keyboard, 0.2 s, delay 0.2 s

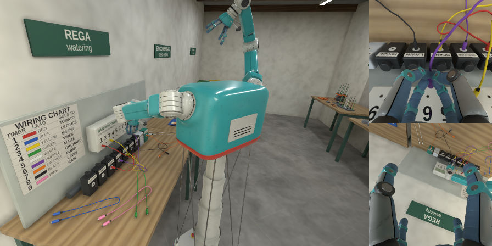R 172 -99 1196, -57 77 29, -61 -15 -78, 126, tips 0 -73 123, 72 0 123, 0 72 123, -72 0 123. L -352 556 1183, -22 97 5, 50 16 -85, 6, tips 0 6 121, 8 0 122, 0 -13 124, -13 0 124. Base. Camera 777, 2 36 93, 100 -5 0

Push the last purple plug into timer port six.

L> a8 f5 w2 x6
